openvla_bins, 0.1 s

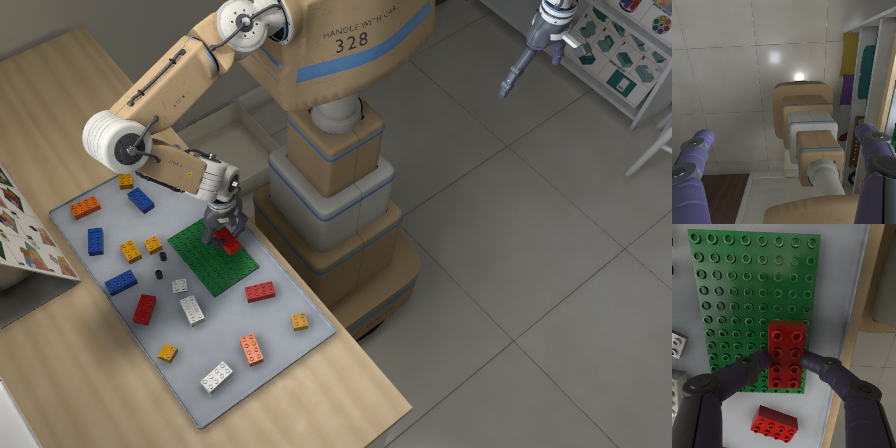R -249 33 1626, -6 54 84, 77 -51 38, 24, tips 0 -19 145, 0 22 146. L 371 -283 1355, -6 54 84, -78 50 -38, 126, tips 0 75 146, 0 -74 147. Base. Camera 1458, 6 -54 -84

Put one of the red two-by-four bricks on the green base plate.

128 132 132 128 128 128 19 128 128 128 128 128 128 128 128 128 128 128 128 255 128 128 128 128 128 128 128 128 128
